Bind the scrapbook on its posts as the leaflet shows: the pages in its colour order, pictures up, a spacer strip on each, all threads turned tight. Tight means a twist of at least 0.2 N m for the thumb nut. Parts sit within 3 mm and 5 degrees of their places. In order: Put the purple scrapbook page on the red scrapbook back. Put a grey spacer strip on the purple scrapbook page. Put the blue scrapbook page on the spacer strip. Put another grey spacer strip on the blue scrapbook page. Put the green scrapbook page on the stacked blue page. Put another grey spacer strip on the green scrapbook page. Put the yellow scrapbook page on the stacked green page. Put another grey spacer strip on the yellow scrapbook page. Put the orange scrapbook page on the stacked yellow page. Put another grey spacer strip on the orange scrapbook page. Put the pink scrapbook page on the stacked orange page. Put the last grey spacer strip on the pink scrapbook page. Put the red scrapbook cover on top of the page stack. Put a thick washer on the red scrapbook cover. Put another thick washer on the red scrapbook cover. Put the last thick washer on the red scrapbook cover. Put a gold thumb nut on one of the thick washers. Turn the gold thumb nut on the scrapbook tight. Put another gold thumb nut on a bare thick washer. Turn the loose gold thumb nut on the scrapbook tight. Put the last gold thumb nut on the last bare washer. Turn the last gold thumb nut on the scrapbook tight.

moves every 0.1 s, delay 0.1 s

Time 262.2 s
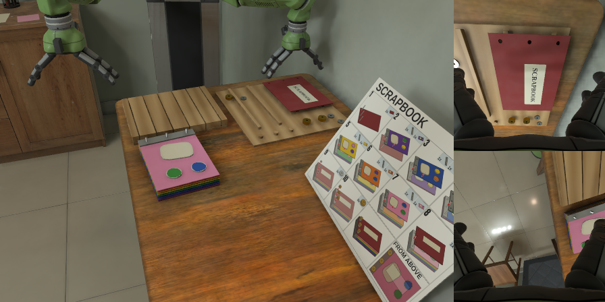C537 R399620475500600500600500505126t518400627i518603629m482601629r482397628e402573550 L554651559501600500593500536126t518601627i518397628m482400630r482599631e487585598

L500502501500500500500
hold
hold
hold
hold
hold
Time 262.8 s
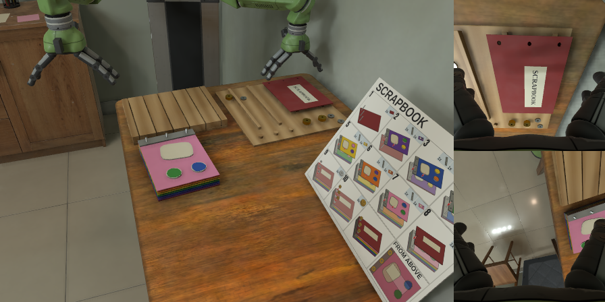C537 R399620475500600500600500505126t518400627i518603629m482601629r482397628e402573550 L554652559500600500594500535126t518601627i518397628m482400630r482599631e487586598

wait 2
L500509502t500495504i500506504m500505503r500497502
L499519502
L499525502t500495504
L499525502t500496503i500507505m500508505r500491506
L500521501500500500500t500499501i500501501m500501500r500499500
